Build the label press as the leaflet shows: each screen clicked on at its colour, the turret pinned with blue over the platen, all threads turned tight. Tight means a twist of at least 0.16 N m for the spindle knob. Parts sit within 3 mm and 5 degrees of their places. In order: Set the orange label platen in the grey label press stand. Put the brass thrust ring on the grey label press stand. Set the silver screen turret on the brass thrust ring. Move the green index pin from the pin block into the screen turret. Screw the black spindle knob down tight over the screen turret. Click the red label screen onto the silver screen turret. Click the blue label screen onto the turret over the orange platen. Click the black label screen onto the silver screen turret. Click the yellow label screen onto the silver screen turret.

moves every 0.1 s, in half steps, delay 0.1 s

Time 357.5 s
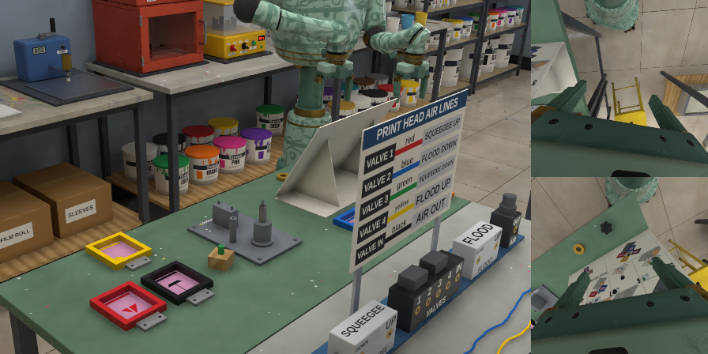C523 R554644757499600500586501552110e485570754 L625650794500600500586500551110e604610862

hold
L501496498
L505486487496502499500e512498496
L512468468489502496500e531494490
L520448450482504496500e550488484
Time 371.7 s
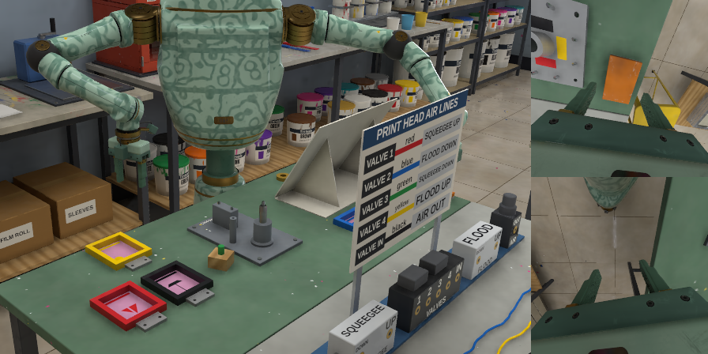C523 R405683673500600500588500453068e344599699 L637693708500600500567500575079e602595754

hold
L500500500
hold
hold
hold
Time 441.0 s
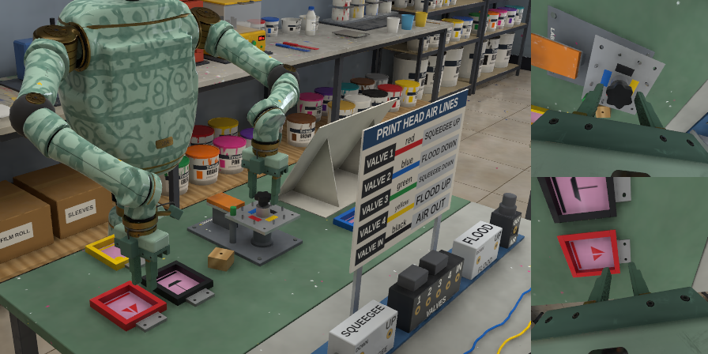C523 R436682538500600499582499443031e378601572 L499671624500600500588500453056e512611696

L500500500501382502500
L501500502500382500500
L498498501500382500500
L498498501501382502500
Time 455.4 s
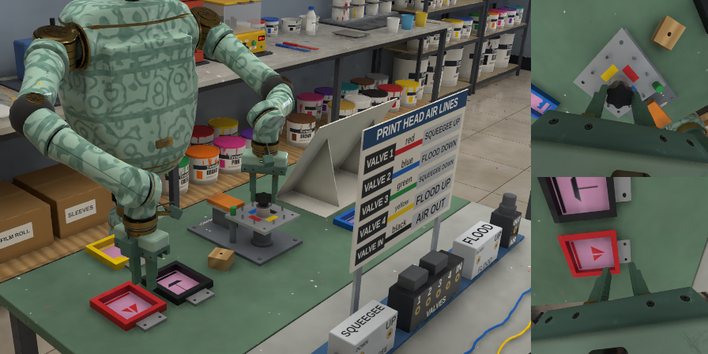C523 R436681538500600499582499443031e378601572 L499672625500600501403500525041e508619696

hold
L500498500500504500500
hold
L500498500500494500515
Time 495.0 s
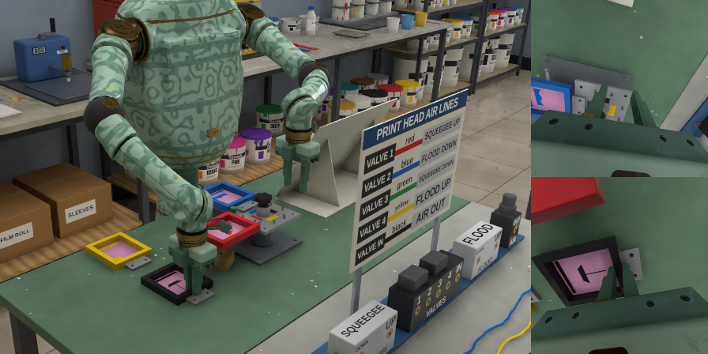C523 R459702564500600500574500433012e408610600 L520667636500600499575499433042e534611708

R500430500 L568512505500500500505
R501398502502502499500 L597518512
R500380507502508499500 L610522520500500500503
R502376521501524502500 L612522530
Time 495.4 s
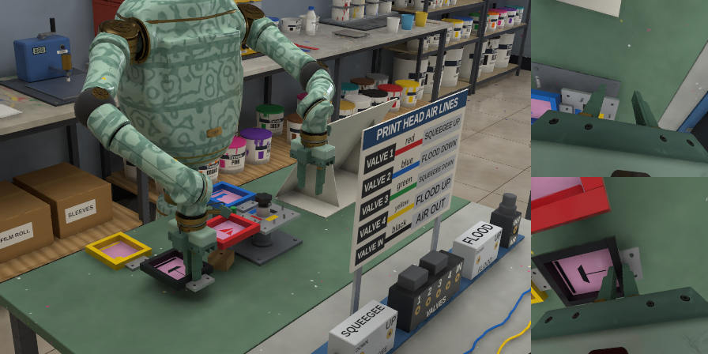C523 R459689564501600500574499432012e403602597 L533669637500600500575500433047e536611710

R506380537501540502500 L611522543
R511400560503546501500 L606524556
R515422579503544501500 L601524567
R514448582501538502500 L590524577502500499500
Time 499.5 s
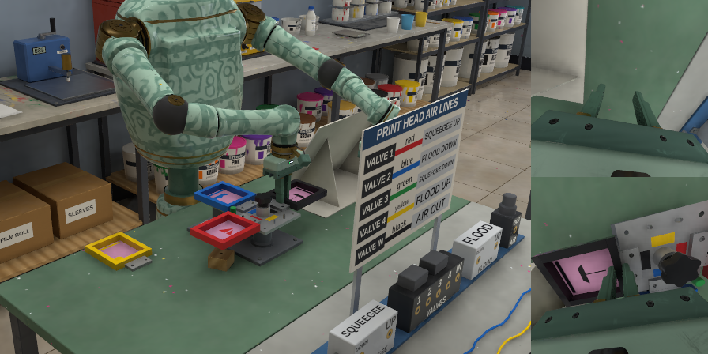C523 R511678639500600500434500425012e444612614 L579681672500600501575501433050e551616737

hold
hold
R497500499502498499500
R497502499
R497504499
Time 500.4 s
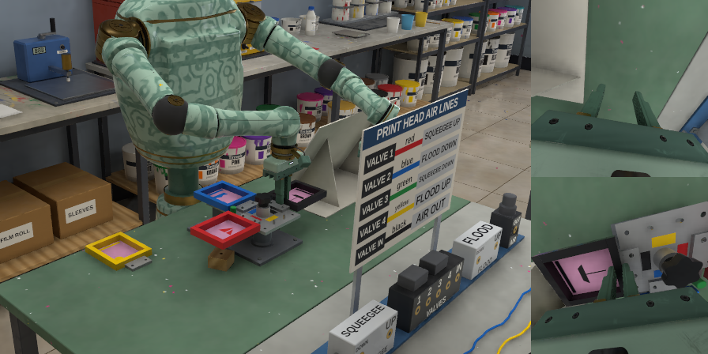C523 R511679638500600500434500425012e444612614 L579681672500600501575501433050e551616737

R497514499
R497516499
R497518499
R497520499
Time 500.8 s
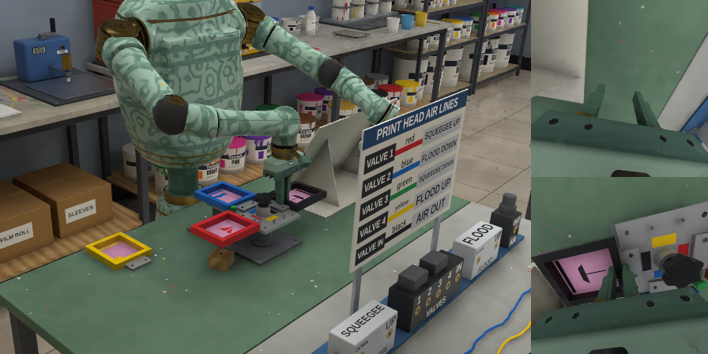C523 R511679639500600499434500425012e444612614 L579681672500600501575501433050e551616737

R497522499
R499524498
R497526499
hold
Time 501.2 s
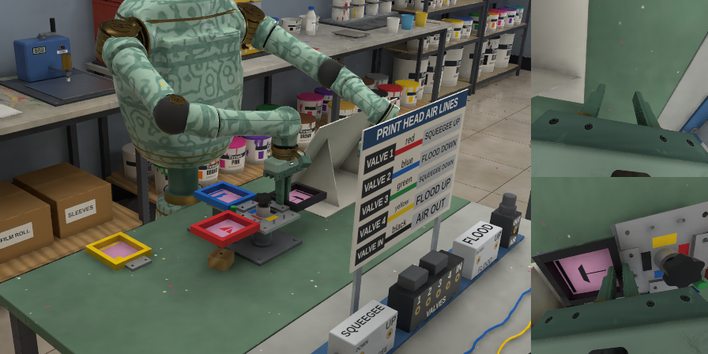C523 R511680639499600499434499425012e445612615 L579681672500600500575501433050e551616737

hold
R496520498503500498506
R496514498
R496508498
R497504499
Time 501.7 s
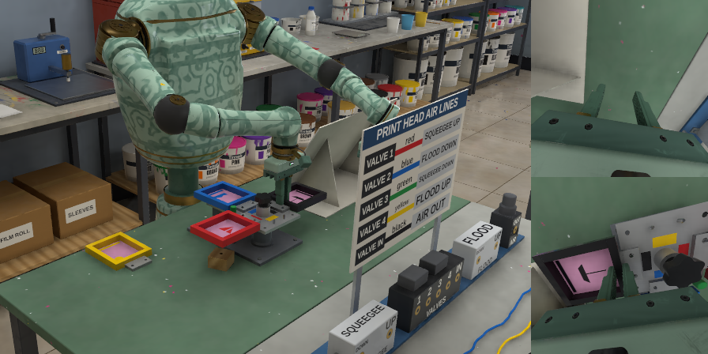C523 R511680639499600499434499425012e445612615 L579681672500600501575501433050e551616737

R497502499
R497500499
hold
R497498499
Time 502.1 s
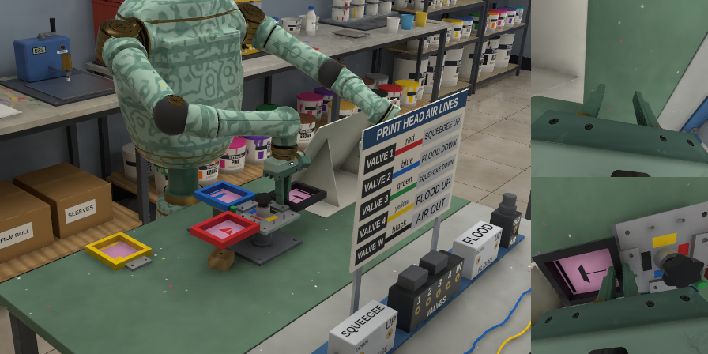C523 R511679639500600500434500425012e444612614 L579681672500600501575501433050e551616737

hold
R499500498500500500510
R499500498500500500503
hold
R498496501
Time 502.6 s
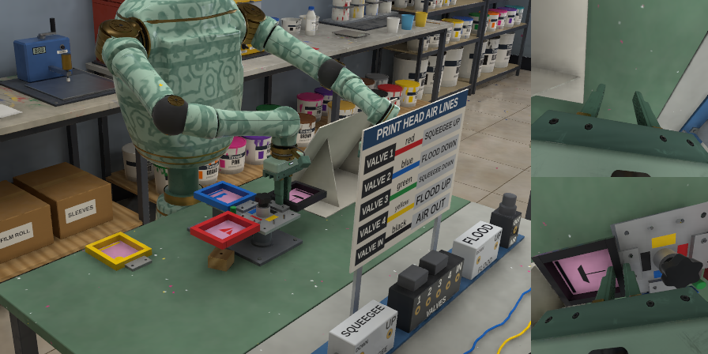C523 R511679638500600500434500425015e444612614 L579681672500600501575501433050e551616737

R498494501
R498488501
R500486500
R500490500
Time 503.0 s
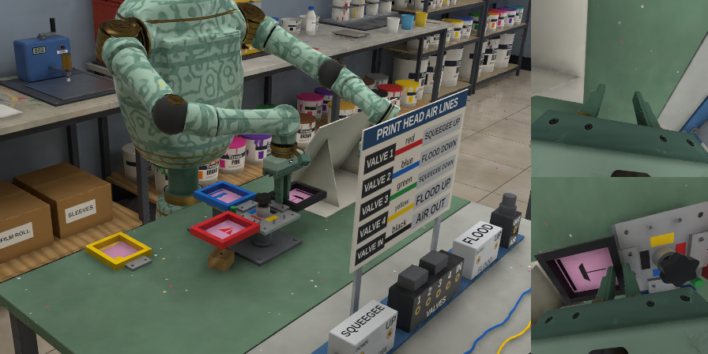C523 R511677638501600500434500425015e444612614 L579681672500600501575501433050e551616737

hold
hold
R493464500500492500500
R483430497500484500500
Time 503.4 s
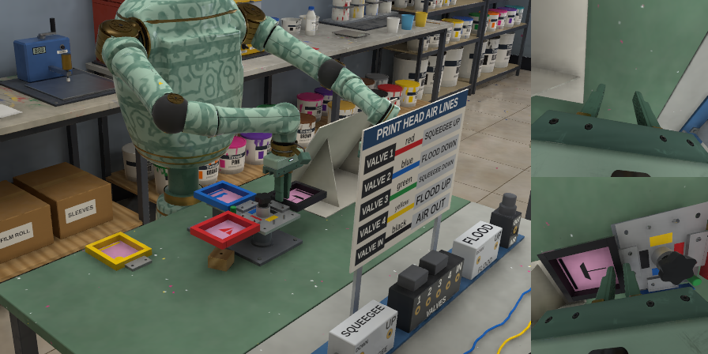C523 R511676638500600500435500424015e444611613 L579681672500600501575501433050e551616737

R449428489500470500500e460460459
R412448480500456500505
R388484474500448500500
R381516474501448502510
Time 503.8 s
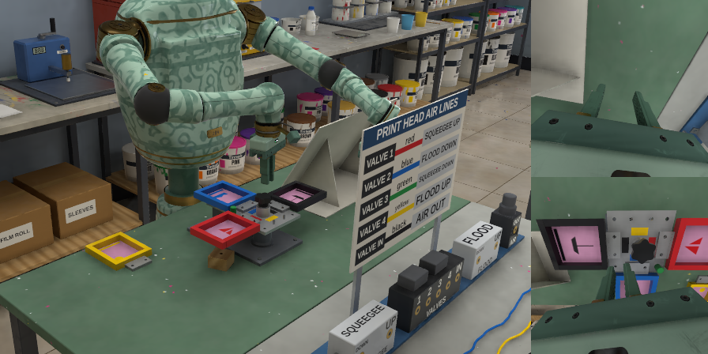C523 R498663635501600500456500410020e435603605 L579681672500600501575501433050e551616737

R380532473499448503500
R381536467499448503505
R385536462498448501500
R383536456498448501500
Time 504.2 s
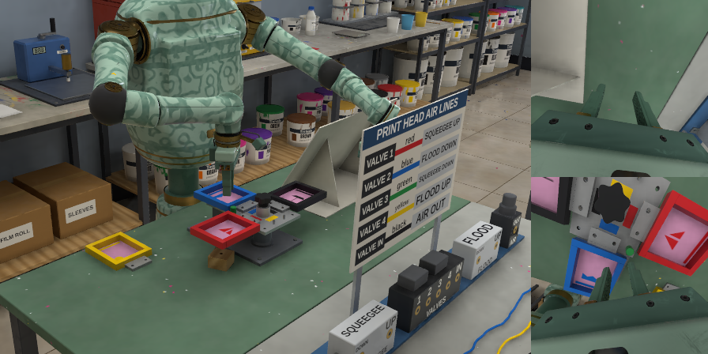C523 R472670629500600500494500400030e412601597 L579681672500600501575501433050e551616737

R385536452501448502500
R389536447501450502500
R395536441498450501500
R397536434498448501500
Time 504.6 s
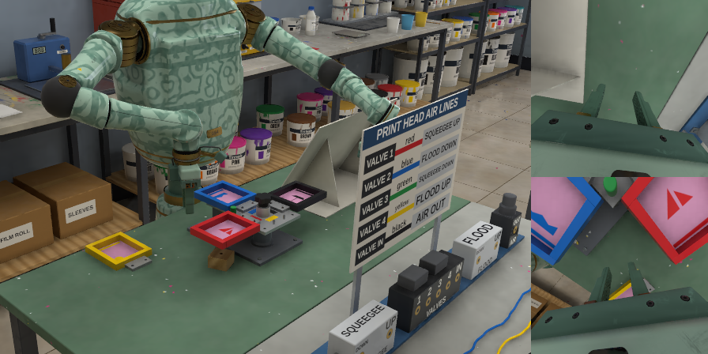C523 R448678618500600501532501405030e386598598 L579681672500600501575501433050e551616737

R402534434498450501500
R405536434498450501500
R419536444498456501500
R434534456498464501500
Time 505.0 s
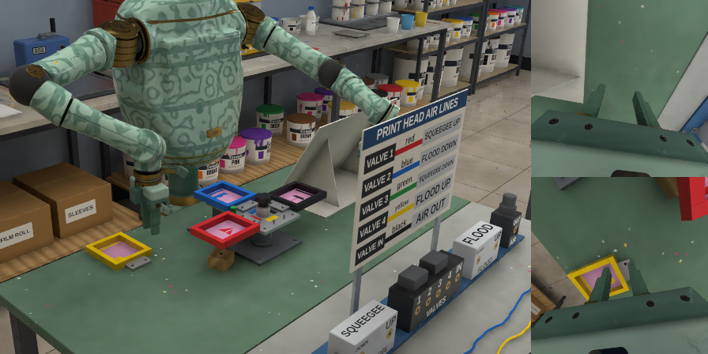C523 R427686604500600500564500424030e367594603 L579681672500600501575501433050e551616737

R459530472500480500500
R477528484500492500500
R493516493
hold
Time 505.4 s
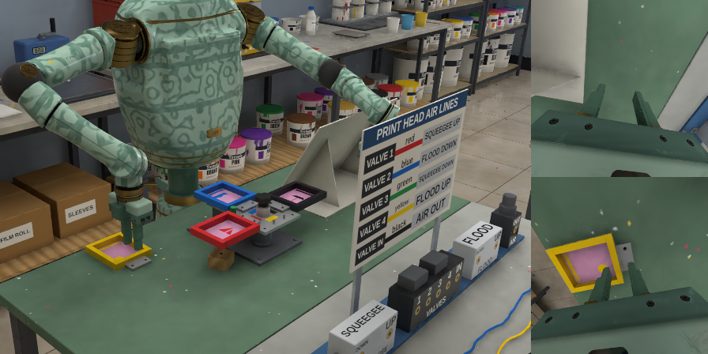C523 R419692598500600500574500433030e362593606 L579681672500600501575501433050e551616737

R500500500
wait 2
R497520509
R493542514
R493542512
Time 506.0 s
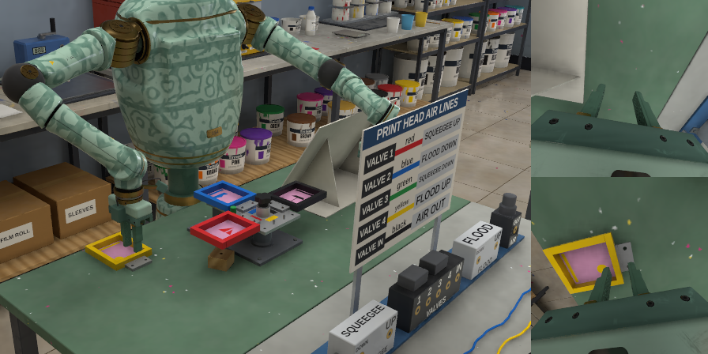C523 R419694599500600500574500433030e363594606 L579681672500600501575501433050e551616737

R496532505500500500490
R499518503
R500508500
R500502500
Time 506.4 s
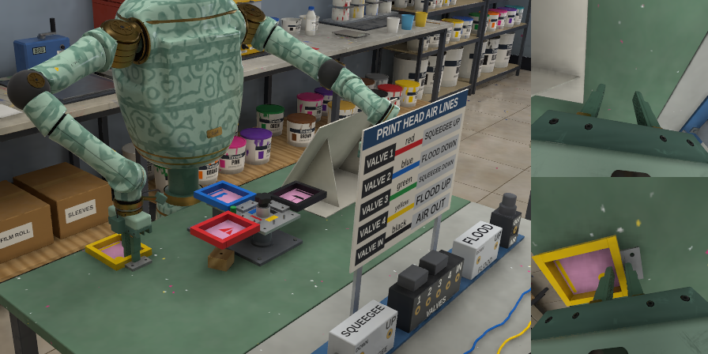C523 R418701600500600500574500433020e365597605 L579681672500600501575501433050e551616737

hold
hold
R500498500
R500494500500500500480
hold
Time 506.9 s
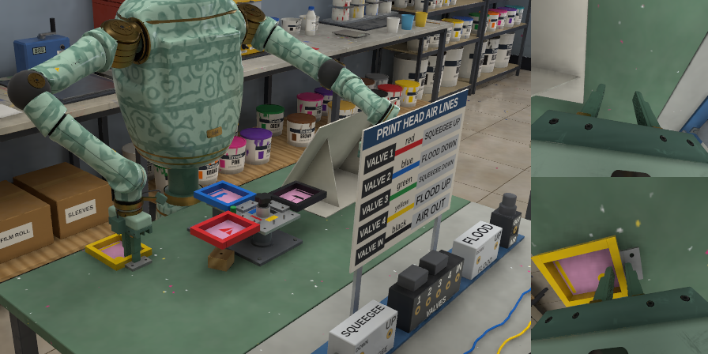C523 R418701600500600500574500433020e365597605 L579681672500600501575501433050e551616737

hold
hold
hold
hold
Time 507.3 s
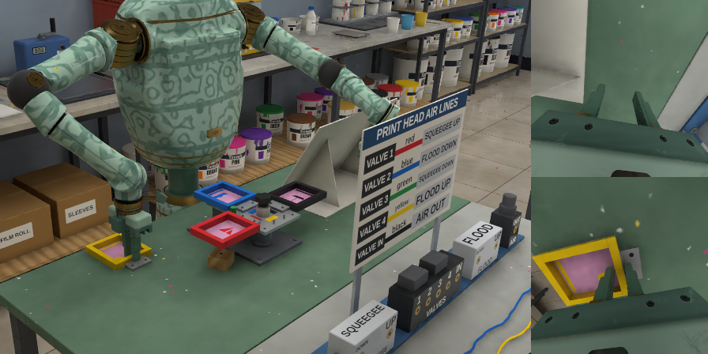C523 R418701600500600500574500433018e365597605 L579681672500600501575501433050e551616737

hold
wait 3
R500466500500508500500
R502430499500518500500
R511406495501544502500
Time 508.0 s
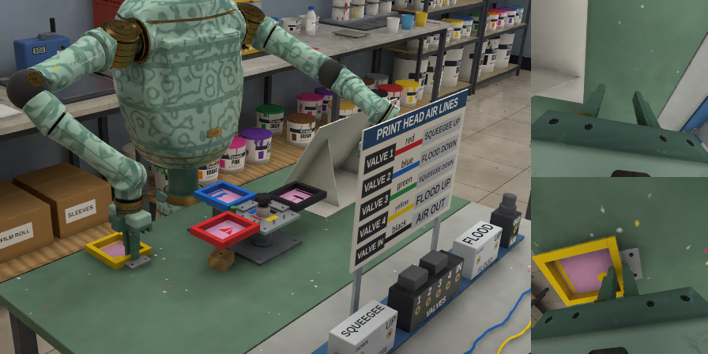C523 R418698600500600500573500431012e364596605 L579681672500600501575501433050e551616737

R524398489501568502500
R543404478500580500500
R561420469500580500500
R575440461500578500500e550498471
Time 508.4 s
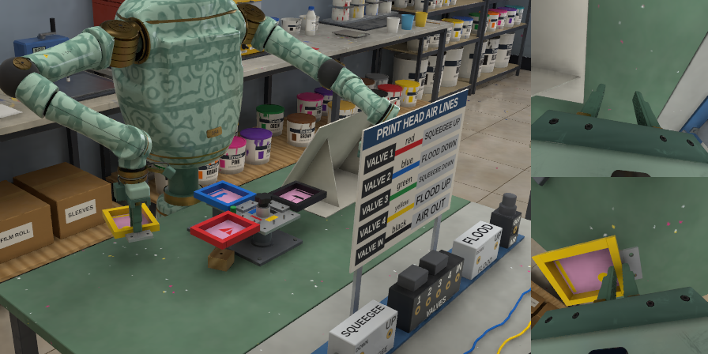C523 R423678597500600500536500407012e360590607 L579681672500600501575501433050e551616737

R580460461500572500500e569502466
R569480466500558500500e563504472
R561490469499550498500
R564496469499554498500
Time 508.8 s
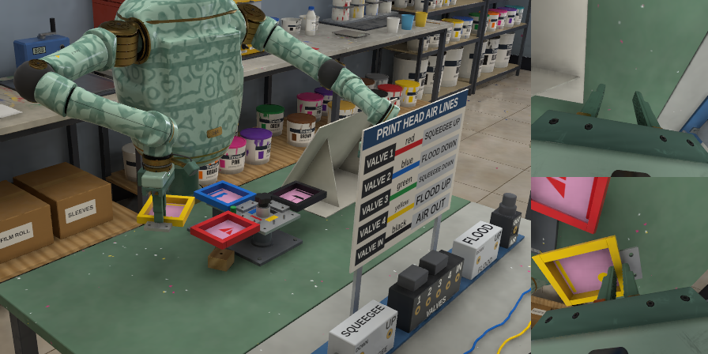C523 R439669589499600500484500401012e372591601 L579681672500600501575501433050e551616737

R578498469502562499500
R593498473502572499500
R604500483500576500500
R608500499499580498500
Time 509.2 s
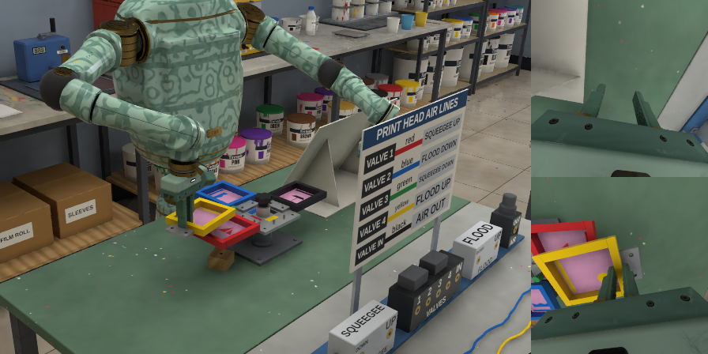C523 R456668582499600501440500420012e388594596 L579681672500600501575501433050e551616737

R607498515499580498500
R602498533500578500500
R597500548500580500500
R592500561499582498500
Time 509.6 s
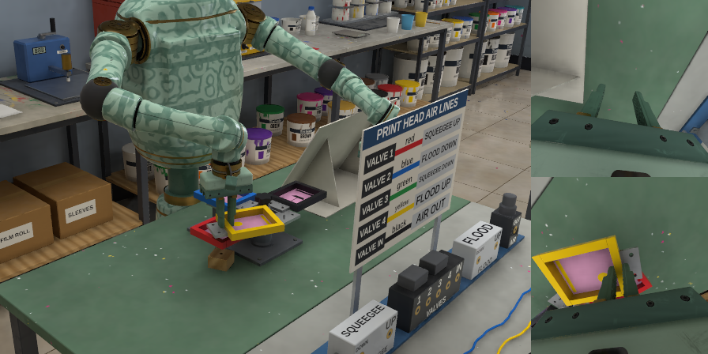C523 R479669584499600501405499468012e410599597 L579681672500600501575501433050e551616737

R588498569499580498500
R583500572500578500500
R579502570502578499500
R571506563502572499500
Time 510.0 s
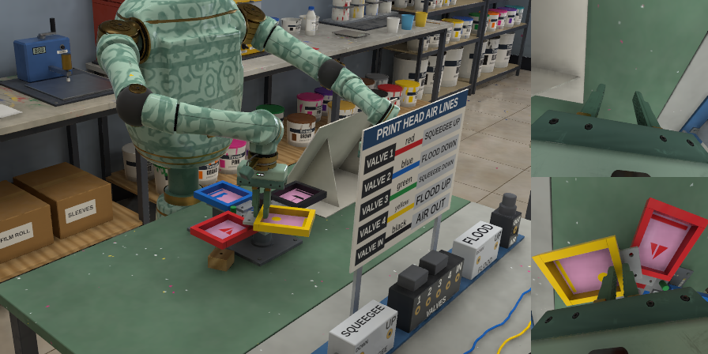C523 R499669598499600500404499528012e428603602 L579681672500600501575501433050e551616737

R559512552500558500500
R539518536499534498500
R522518521499514498500
R508512509
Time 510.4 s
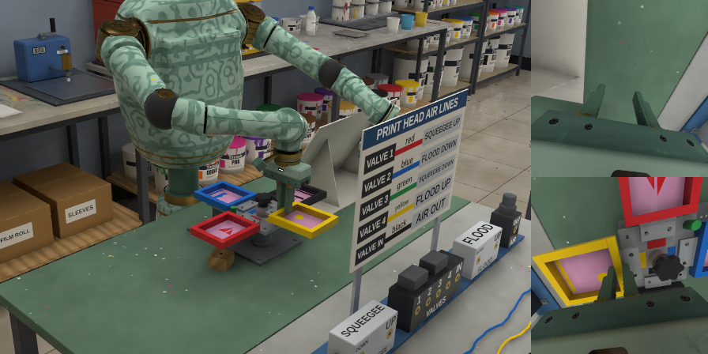C523 R512672610499600500424499565012e441608610 L580681672500600501575501433050e551616737

hold
hold
hold
hold
R498502501499500498500
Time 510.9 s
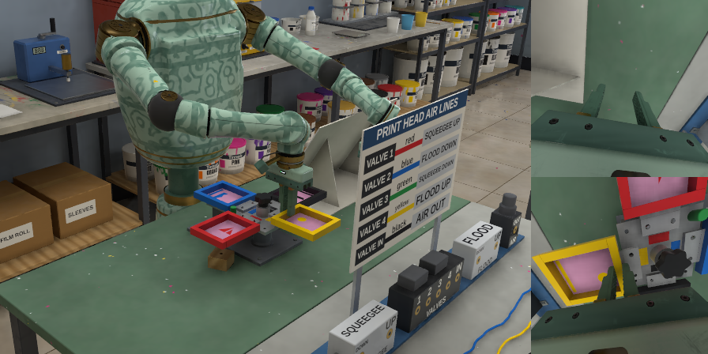C523 R513674611499600500425499566012e442609611 L579681672500600501575501433050e551616737

R498504501501500497500
R498506501
R497506499
R498506501
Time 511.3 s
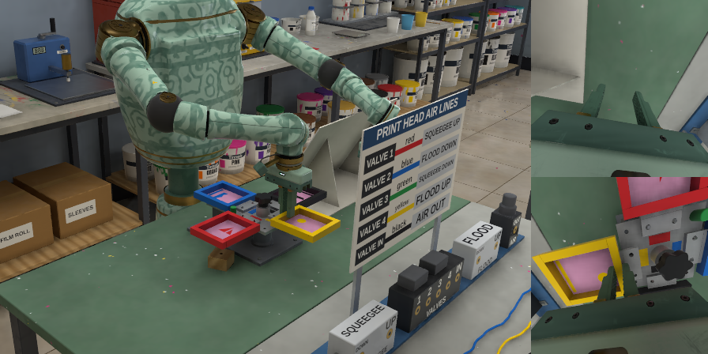C523 R513675611500600500425500566012e441610611 L579681672500600501575501433050e551616737

R498504501
R498504501
R500506500
R500506500
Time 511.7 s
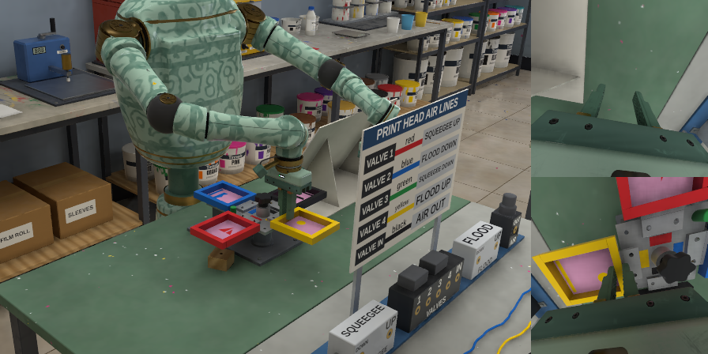C523 R513676611500600500425500566012e441610611 L579681672500600501575501433050e551616737

R498504501
R498502501
R500502500
R500504500
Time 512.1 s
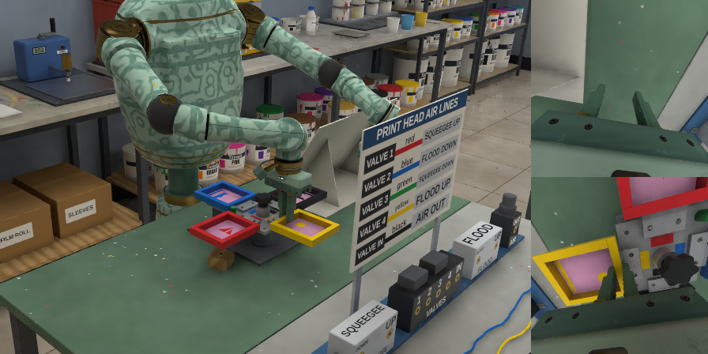C523 R513677611500600500425500566012e441611612 L579681672500600501575501433050e551616737

hold
R498500501
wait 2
R500502500
R500506500
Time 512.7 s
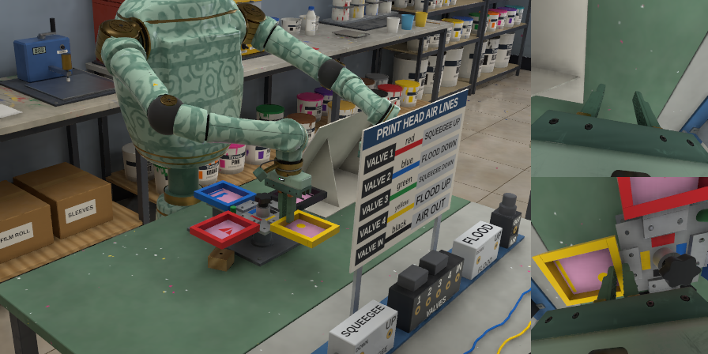C523 R513678611500600500425500566012e441611612 L579681672500600501575501433050e551616737

R500506500
R500508500499500498500
R500510500
R500512500
R500514500
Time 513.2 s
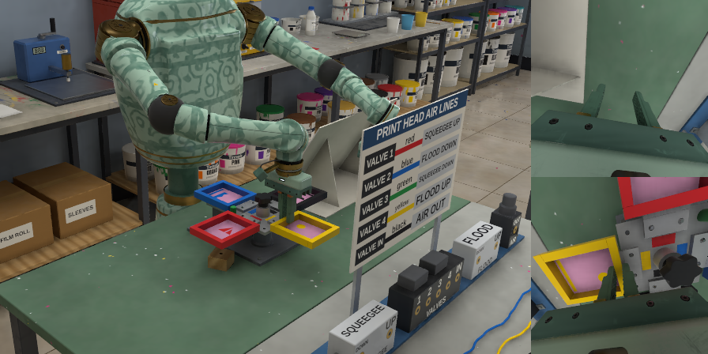C523 R513678611500600500425500566012e442611612 L579681672500600501575501433050e551616737

R500518500
R500518500
R500520500
R498522501
R498524501
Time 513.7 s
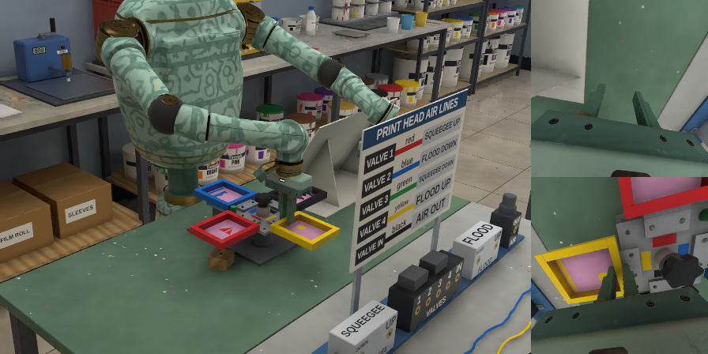C523 R513679611500600500425500566012e442612613 L579681672500600501575501433050e551616737

R497526499
R497526499
R499528498
hold
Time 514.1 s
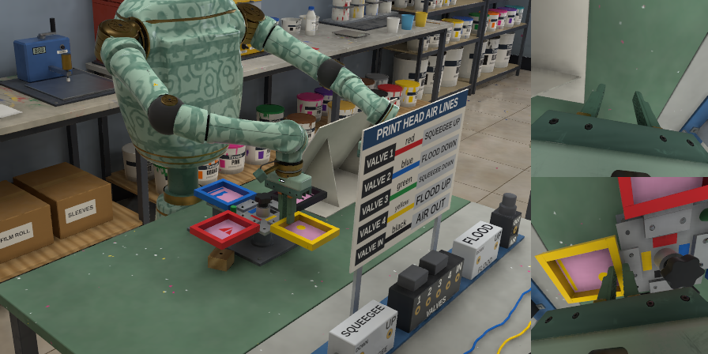C523 R513679611501600500425501566012e442612613 L579681672500600500575500433050e551616737

hold
R499520498500500500506
R499514498
R499508498
R500504500
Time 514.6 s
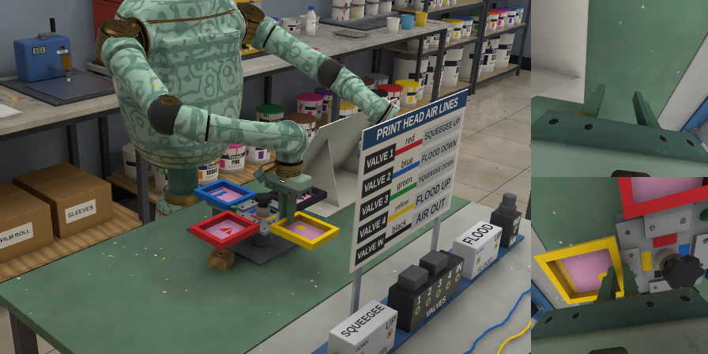C523 R513679611500600500425500566012e442612612 L579681672500600501575501433050e551616737

R500502500
R500500500
R500498500
hold
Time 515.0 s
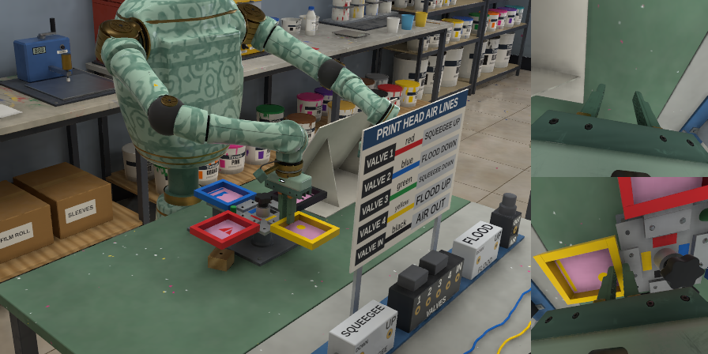C523 R513679611500600500425500566012e442612612 L579681672500600501575501433050e551616737

R499498498
R499500498500500500510
R500500500500500500503
R500498500
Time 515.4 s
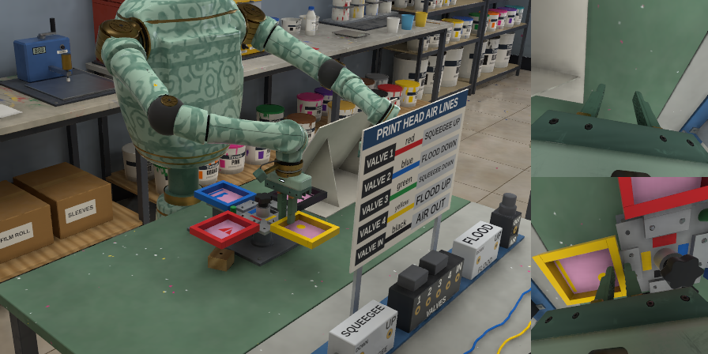C523 R513679611500600500425500566022e442612612 L579681672500600501575501433050e551616737

R498496501
R498492501
R500488500
R500486500
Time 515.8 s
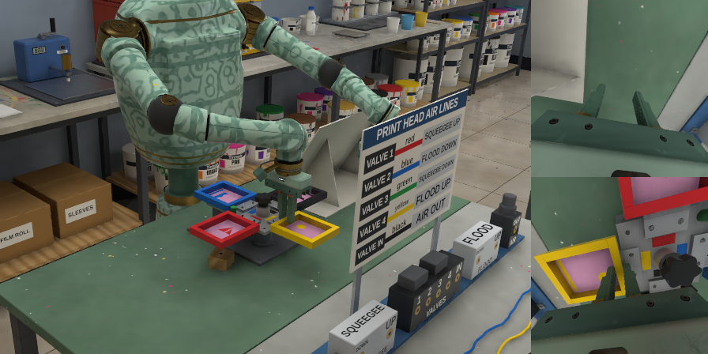C523 R513678611500600500425500566015e442611612 L579681672500600501575501433050e551616737

hold
hold
hold
hold
R483476485
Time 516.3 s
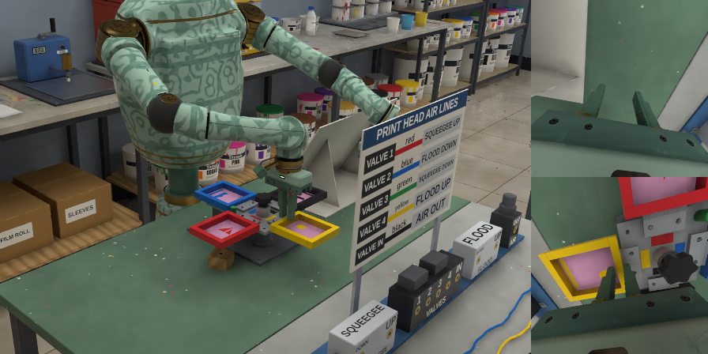C523 R513676611500600500425500566015e441610611 L579681672500600501575501433050e551616737

R462456465500500500508
R437464439
R420486421500500500512
R412498412
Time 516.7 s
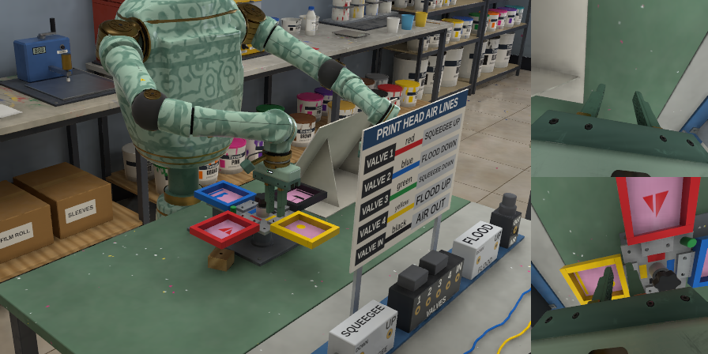C523 R503670601500600500425501566035e434607606 L579681672500600501575501433050e551616737

R409504412501500502511
R409506412
R408508410500500500504
R409510412
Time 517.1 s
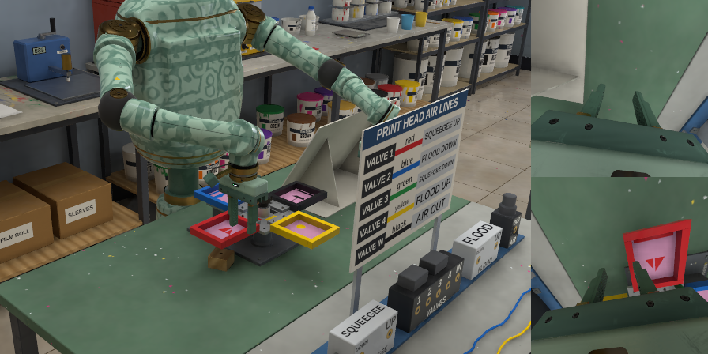C523 R484671582500600500425500566050e416605599 L579681672500600501575501433050e551616737

R413514414
R425524428
R443532444
R465536466
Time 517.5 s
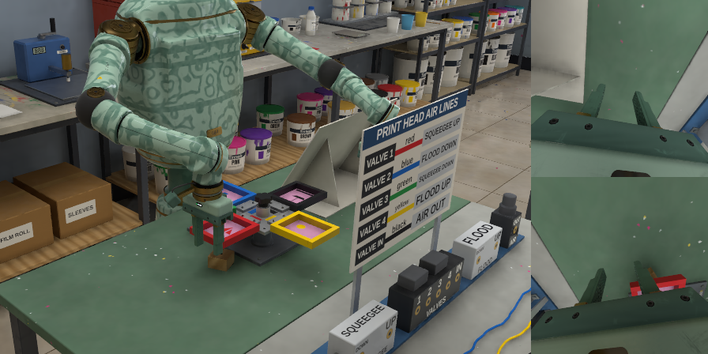C523 R466675565500600501425500566050e404604598 L579681672500600501575501433050e551616737

R483536485
R496522498498500501500
hold
hold
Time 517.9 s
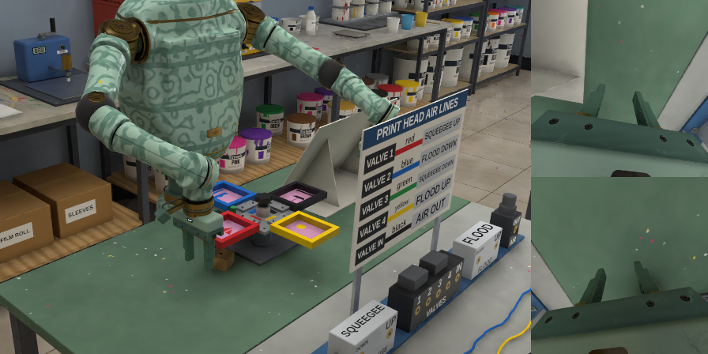C523 R463682561500600500425500566050e404607598 L579681672500600501575501433050e551616737

hold
hold
hold
hold
